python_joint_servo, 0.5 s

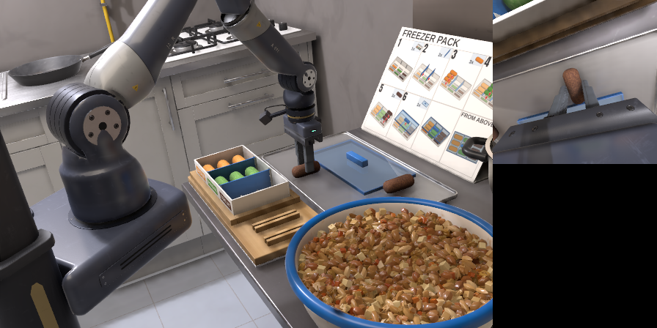R joints 18 59 81 0 40 17, 526 -148 793, -1 0 -100, 57 82 0, 29. Torso joints 526. Base. Camera -454 -709 1347, 72 55 -43, 54 -83 -14
arm.servo_j([0.309, 1.033, 1.412, 0.005, 0.703, 0.295])
arm.gripper.move(0.029)
torso.move(0.526)
base.move(0.000, 0.000, 0.000)

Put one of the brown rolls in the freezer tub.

arm.servo_j([0.308, 0.850, 1.481, -0.011, 0.798, 0.206])
arm.gripper.move(0.020)
